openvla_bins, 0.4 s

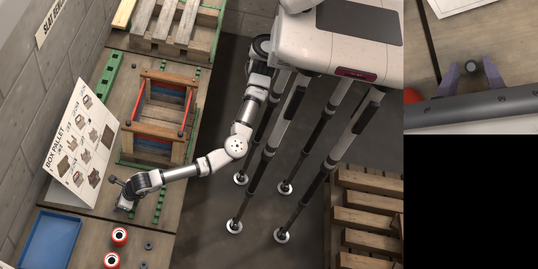R -322 268 1694, -50 44 74, 17 -79 59, 40. Base. Camera 1583, 12 -57 -81

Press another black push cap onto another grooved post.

128 128 128 128 128 128 0 128 128 128
